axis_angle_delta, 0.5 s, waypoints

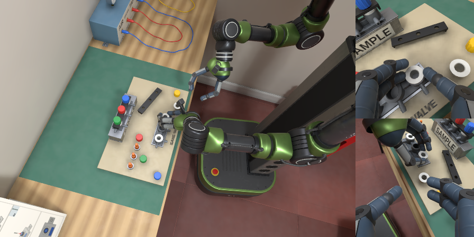R 383 0 101, 53 52 -67, 81 -55 21, 38, tips 0 -28 146, 12 27 146, -12 27 146. L 493 85 45, 60 -43 -67, -73 -64 -24, 23, tips 0 21 146, 12 -18 146, -12 -21 147. Camera 519 484 880, -8 -42 -90, -99 -6 11

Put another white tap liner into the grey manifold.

right position: 0.0 0.0 0.0; gripper: 3.9; thumb: 0.0 0.0 -0.1; index: 0.0 0.0 0.0; middle: 0.0 0.0 0.0
left position: 0.0 0.0 -0.1; rotation: 0.28 0.89 0.37 0.1; gripper: 3.0; thumb: 0.0 0.4 0.0; index: 0.0 -0.4 0.0; middle: 0.0 -0.4 0.0
